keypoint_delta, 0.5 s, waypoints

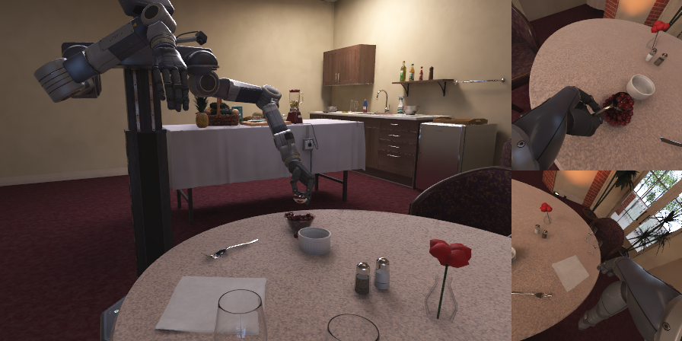R -185 12 848, 0 100 0, 39 0 -92, 96, tips 15 -12 123, 21 106 124, 4 106 125, -13 107 122, -28 104 102. L 133 323 1127, -36 74 -57, -93 -26 26, 0, tips 21 -49 120, 21 -57 123, 8 -33 95, -11 -44 110, -28 -83 109. Camera 409, 0 20 98, 100 1 0

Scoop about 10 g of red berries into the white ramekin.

R500500500 L510480450500500500500500500t498491496i499515493m497490511r501508495l500500500
